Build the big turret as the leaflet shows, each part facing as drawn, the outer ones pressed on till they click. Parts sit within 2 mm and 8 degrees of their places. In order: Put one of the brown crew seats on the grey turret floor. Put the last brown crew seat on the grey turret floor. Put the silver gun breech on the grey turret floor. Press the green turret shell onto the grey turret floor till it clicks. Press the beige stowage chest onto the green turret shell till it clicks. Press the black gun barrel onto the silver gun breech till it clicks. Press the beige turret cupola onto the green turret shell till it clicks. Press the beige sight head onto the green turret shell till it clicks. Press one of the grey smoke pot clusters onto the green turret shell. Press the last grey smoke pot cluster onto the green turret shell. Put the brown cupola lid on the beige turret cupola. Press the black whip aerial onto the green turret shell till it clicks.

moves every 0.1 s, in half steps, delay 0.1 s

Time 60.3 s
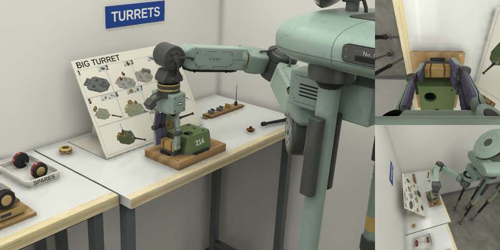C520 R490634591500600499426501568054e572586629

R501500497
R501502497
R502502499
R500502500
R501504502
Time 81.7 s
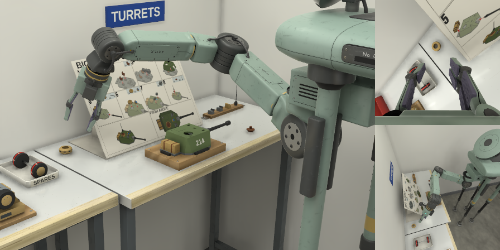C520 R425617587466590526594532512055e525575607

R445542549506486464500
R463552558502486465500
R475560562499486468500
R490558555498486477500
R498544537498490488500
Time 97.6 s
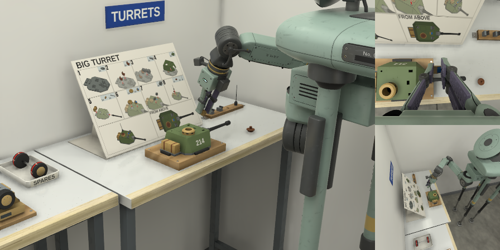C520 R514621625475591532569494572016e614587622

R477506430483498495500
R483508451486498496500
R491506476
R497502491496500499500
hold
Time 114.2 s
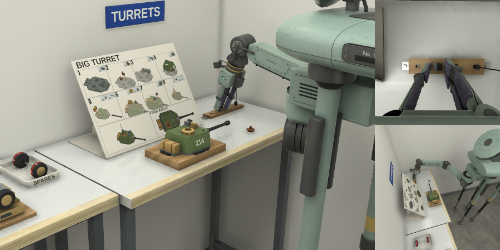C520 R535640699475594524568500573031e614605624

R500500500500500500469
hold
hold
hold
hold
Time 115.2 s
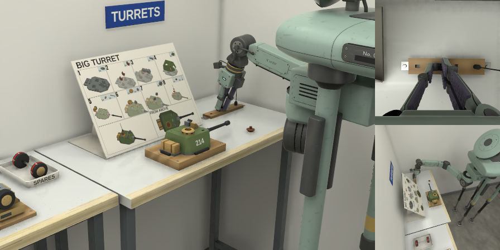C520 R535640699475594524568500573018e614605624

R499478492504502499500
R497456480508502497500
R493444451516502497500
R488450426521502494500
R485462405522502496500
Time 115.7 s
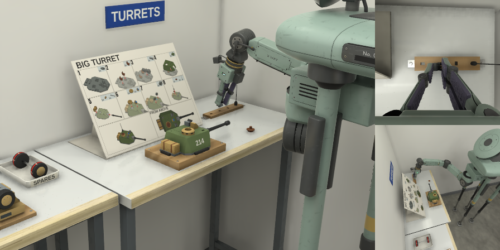C520 R534632693477592532569492572018e620599621

R484472395518502498500
R485484393513502500500e531490480
R484488389508502499500e521492486
R482490390504500501500
R484490391501500502500
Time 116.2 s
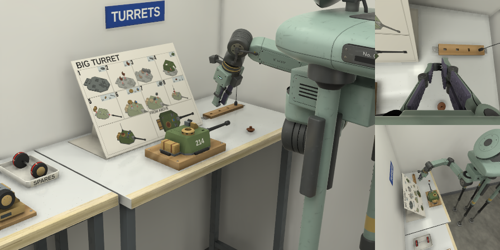C520 R530626665480587545570481569018e627596616

R483486387497498503500
R485484386493498505500
R486484390489498504500
R488484390486498503500
R486484388483496500500
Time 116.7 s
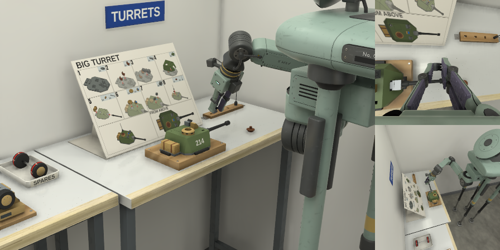C520 R526622637476587542570485570018e627591616

R484486389483496500500
R478494395480498499500
R472500404478498499500
R467506431481498500500
R469508456485498501500
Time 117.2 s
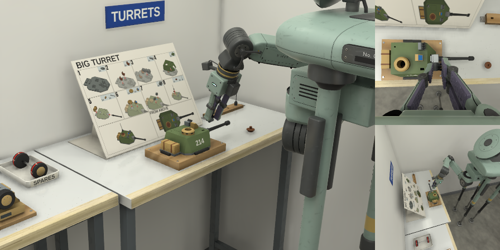C520 R520621610476593528569496573018e618585620

R480506480
R491502493496500499500
R498500501498500501500
hold
R500502500
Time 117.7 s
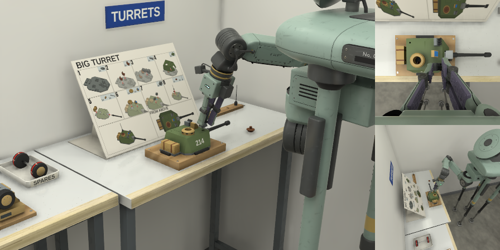C520 R517622607475594523568500573018e615585621

R500508500
R498514501
R499512503
R501506502
hold
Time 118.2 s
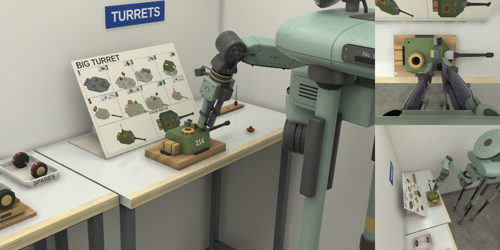C520 R517624607475594523568500573018e616586621

R498502501
R497502499
R499502496
R501504497
hold
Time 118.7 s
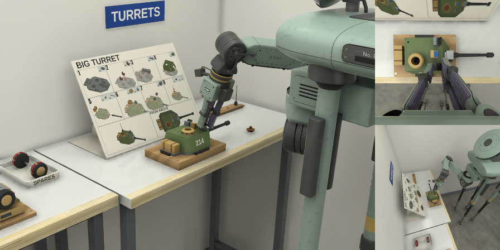C520 R517624607475594524568500573018e615586621

hold
R500502500
R498510501
R498516501
R499524503
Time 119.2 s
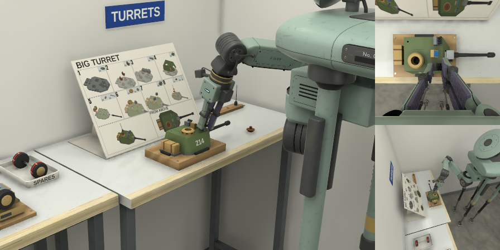C520 R517625607475594524568500573018e616587621

R499532503e498520505
R497532503
R496528501
R498512501
R500494500
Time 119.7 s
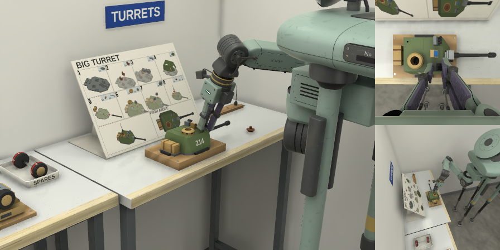C520 R517625607473593524568501573018e616588621

R500490500
hold
hold
hold
R500500500
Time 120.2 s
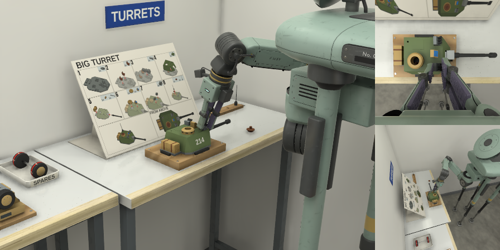C520 R517624607475594523568500573018e615587621

R500504500500498500510
R500504500500498500509
hold
hold
hold
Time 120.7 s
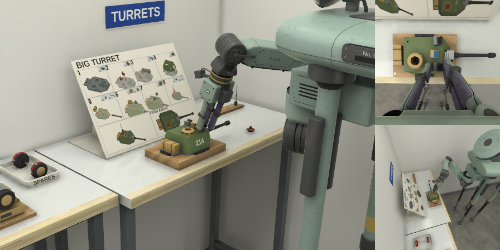C520 R517625607475594523568500574027e615587622

hold
R503478503503502501500
R510460511507504502500
R532466537511508502500
R556490567514512504497
R568512584513516502500
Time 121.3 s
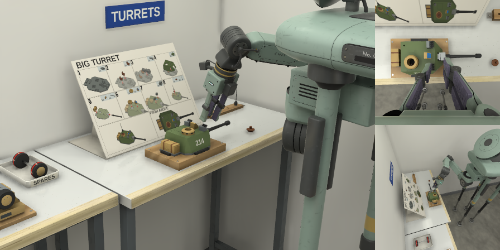C520 R523619614475592531572496570025e623587617

R572522589511516500500
R574528588508516497500
R575528590504516499500
R572524589499516498500
R572522589495516498500e542538468
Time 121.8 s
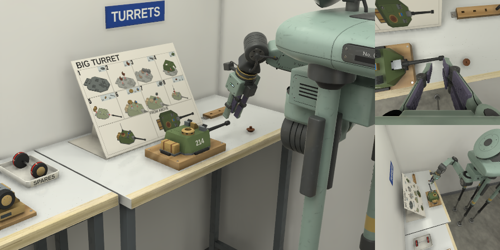C520 R542626637480590538581493559024e640597607

R571526585491512499500e529542475
R563528575487510500500e524534479
R551528558486508503500e519526487
R532524537488504502500
R516514520
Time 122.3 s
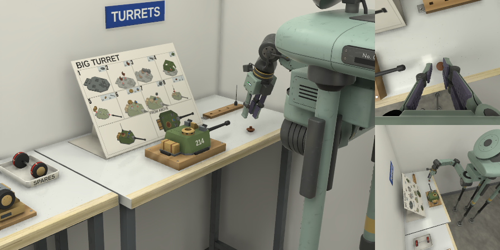C520 R557632654482594530585500553024e646606602

hold
hold
R499500498
R499504498
R497516499
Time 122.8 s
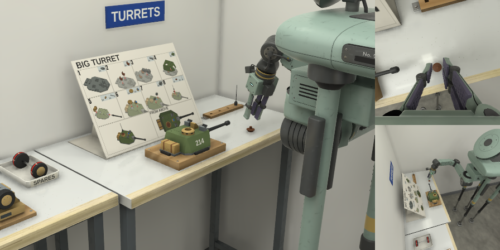C520 R557633655482594529585500553024e646606601

R497528499
R500530500
R500526500
R500524500
R500520500
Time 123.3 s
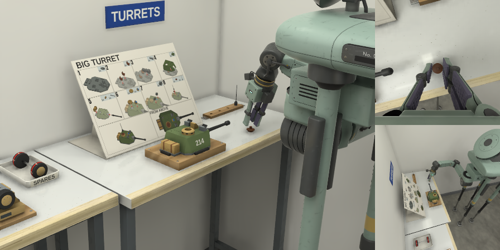C520 R557640655482594529585500553024e646610601

R500512500
hold
hold
R500500500500500500476
hold
hold
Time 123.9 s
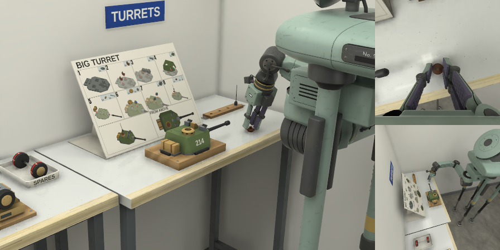C520 R557642654482594529585500553022e647611601

hold
hold
hold
hold
hold
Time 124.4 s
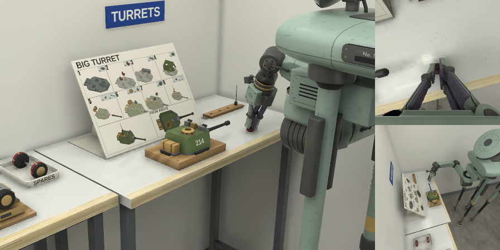C520 R557642654482594529585500553008e647611601

hold
hold
hold
hold
R497478497502502499500
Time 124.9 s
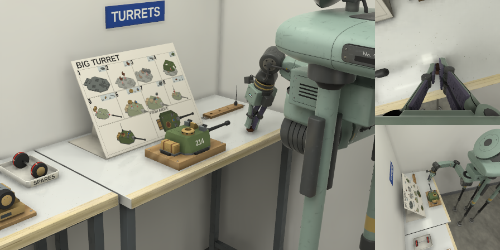C520 R557642654482594529585500553007e647611601

R492456488506502500500
R477440470512500498500
R462438452516500498500
R446442437515502501500
R438452429510500505500
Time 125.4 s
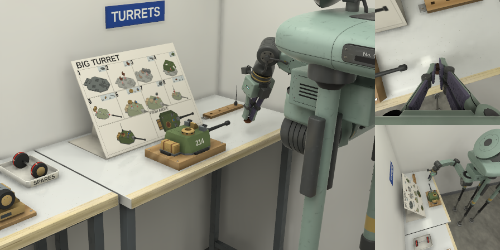C520 R551629647483591538586494551007e644601603

R433462424506498504500
R433468424502498506500
R428470424498498507500e446464540
R427472426494498508500e438466541
R425472427492496507500e429460540
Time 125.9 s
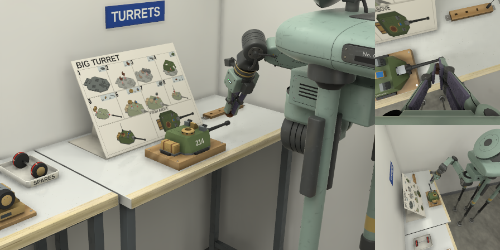C520 R533620628478588541585497552007e631590613

R426474429491496505500e426458537
R423478426491498503500
R423486428489498500500
R426500431488498496500
R435512438489500493500
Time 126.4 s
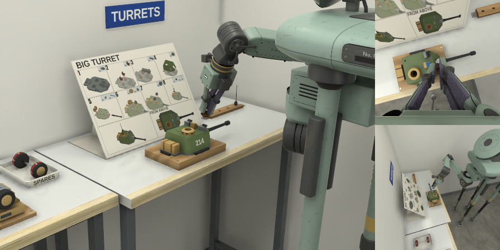C520 R512615608477592533584502554007e608577621

R452520454493500492500
R470522470495500491500
R486514486
hold
R500500500
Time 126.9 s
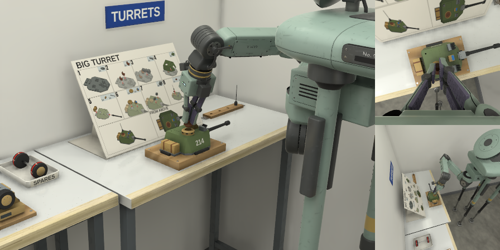C520 R504619601482594529585500553007e596572623

hold
R500502500
R500508500
R500514500
R501514502
hold
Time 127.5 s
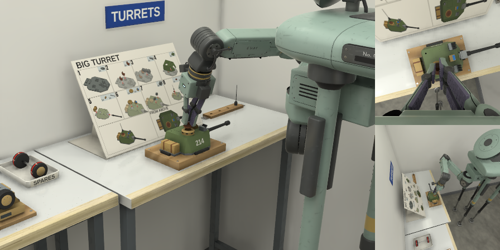C520 R504621601482594529585500553007e596573623

hold
R498500501
R497502499
R499502496
R501502497
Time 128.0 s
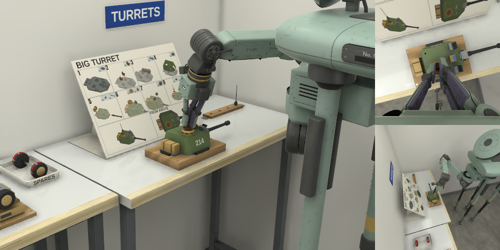C520 R504621601482594529585500553007e595573623

R502502499
hold
R500502500
R500506500
R500508500
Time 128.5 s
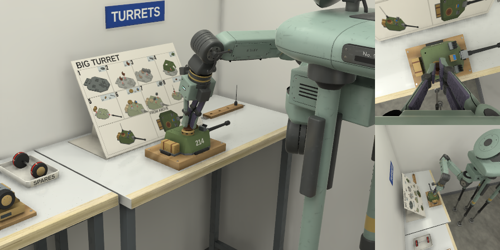C520 R504622600482594529585500553007e596573623

hold
hold
R500502500500500500510
R500502500500500500508
hold
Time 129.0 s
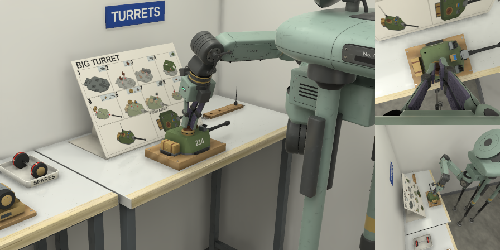C520 R504622600482594529585500553016e596574623

hold
hold
hold
R502480506501500502500
R506460517502500506500
R520454544506498511500e551518495
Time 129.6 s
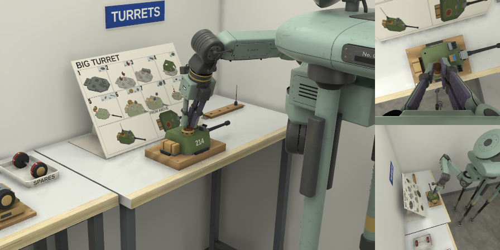C520 R505619602480593530585501553016e598573623

R534464573509498514503
R544484595510500511500
R547498602513502506505
R548508604513502502500
R548512606513502500503
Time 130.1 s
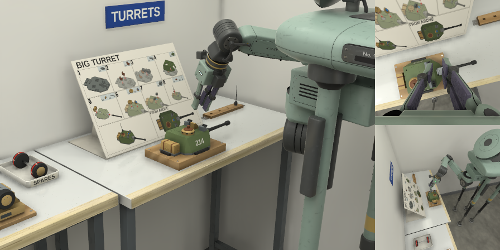C520 R516615625473589538584502554021e618584619

R548514606512504498500
R548514606511504494503
R548514606510504492500
R547512607510504492500
R547510607508504493500
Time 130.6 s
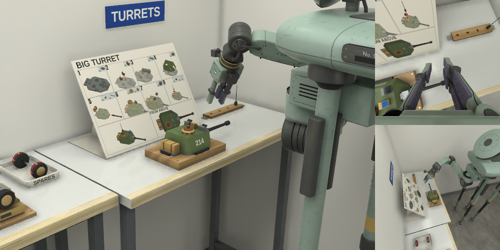C520 R529618652478586546586494551027e628590615

R548508604506504492504
R550508605504502492500
R548508604500502494500
R548510606496502495500
R548510604492502496500
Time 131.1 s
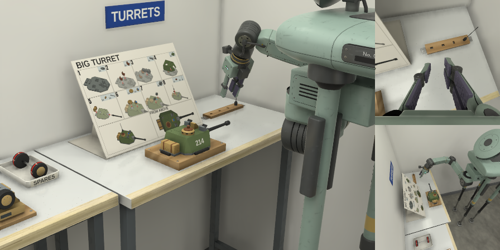C520 R542620679485587547586489550031e630592614

R544514601489500498500e477518519
R541516602485500501500e466520525
R537524604482498502500e455514529
R529526600482498504500
R511528585486498503500
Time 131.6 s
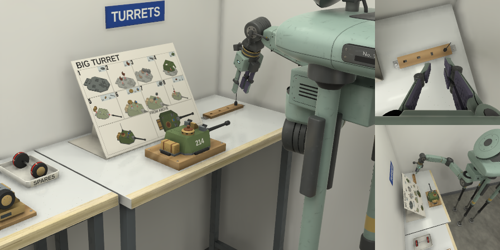C520 R553625705483593533586497552031e621596620

R493532568491498503500
R478530550
R477526536
R482514521
hold
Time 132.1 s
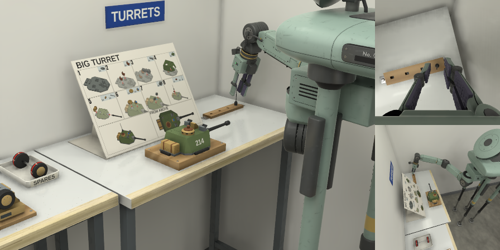C520 R550632717482594529585501553031e608598626

hold
hold
hold
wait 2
R498498501
hold
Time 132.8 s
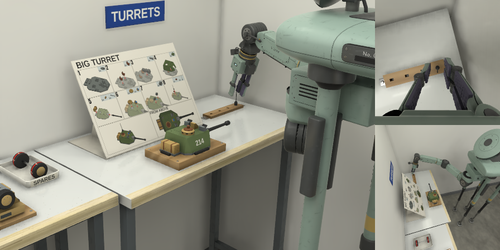C520 R550632718482594529585500552031e608598626

hold
hold
R500514500
R500530500
R500534500
R500528500
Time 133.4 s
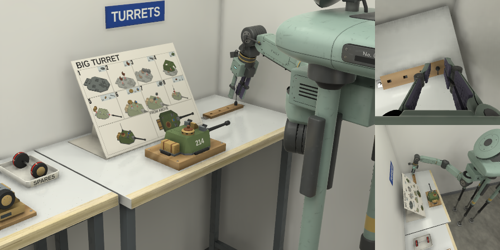C520 R550637718482594529585500552031e609600626

R500524500
R500520500
R500512500
hold
hold
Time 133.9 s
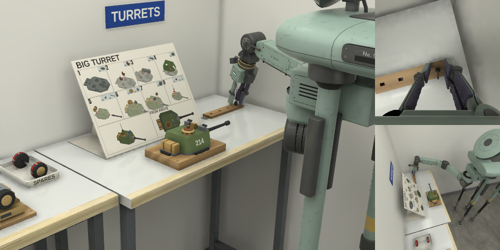C520 R550641718482594529585500552031e610602626

R500500500499500498469
hold
R500500500500500500500
hold
hold
hold
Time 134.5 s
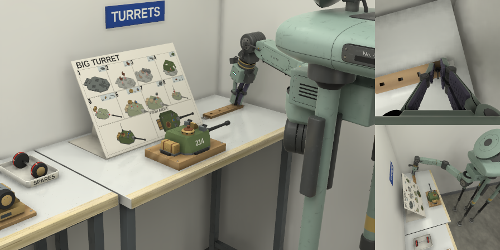C520 R550641718482594529585500552011e609602626

hold
hold
hold
hold
hold
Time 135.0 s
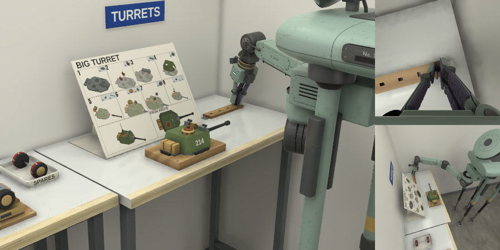C520 R550641718482594529585500552010e609602626

hold
R495480491504500499500
R491458480510500499500
R475442454516502498500
R466444434521502499500
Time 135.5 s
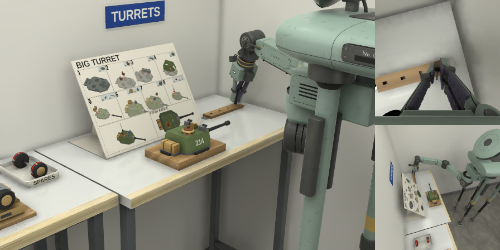C520 R548635715483593534585497552010e614599624

R456456418521502499500
R454466412515500501500
R451474405510500503500e521492488
R451478403506500504500
R451484403
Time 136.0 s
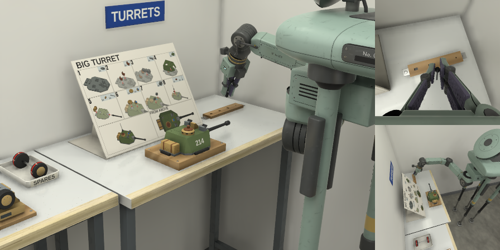C520 R537625693483586548586489550010e623596619

R451486403499498504500
R448486402498498505500
R450486401496498508500
R451486403494496506500
R450486401494496506500
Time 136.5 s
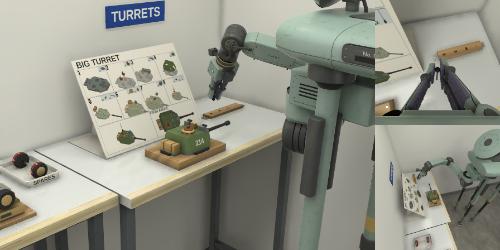C520 R524621668479585548586493551010e622592619

R447484400492498507500
R448484402491498505500
R449484399491496505500
R450484401491496503500
R451488403490498501500
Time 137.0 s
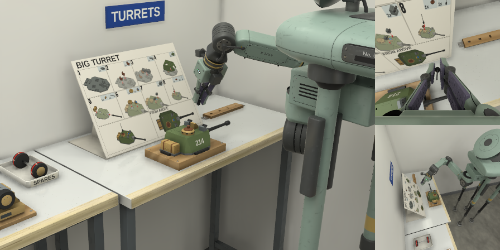C520 R510617642473587542585501553010e613587622

R449492404490498501500
R450498401489498500500e431480516
R452504402488498496500
R454516408488500491500
R460524419489500487500
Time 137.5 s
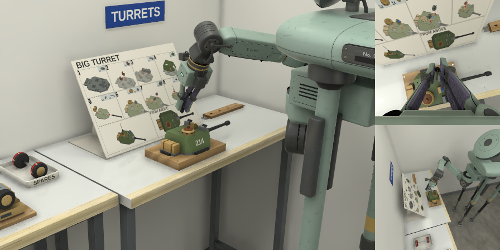C520 R497616617474590534584504554010e594580626

R471526436492500488500
R483522457494500489500
R492514477
hold
hold
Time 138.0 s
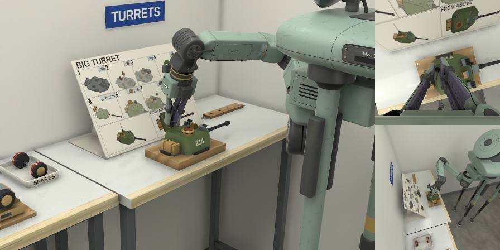C520 R492622604482594529585500553010e583577626

hold
hold
R498508501
R499516503
R501514502
